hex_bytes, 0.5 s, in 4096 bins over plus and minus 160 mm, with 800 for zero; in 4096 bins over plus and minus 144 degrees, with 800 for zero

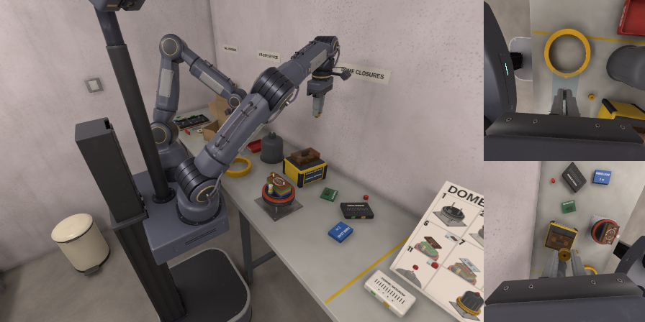R 267 347 859, 0 100 0, -66 0 -75, 24. L -36 524 931, 0 100 0, 86 0 51, 5. Base. Camera 1548, -4 54 84, 100 7 0

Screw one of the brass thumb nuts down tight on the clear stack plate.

7FB7FA8058007FD800FE5801802801800800800FF380D29D800
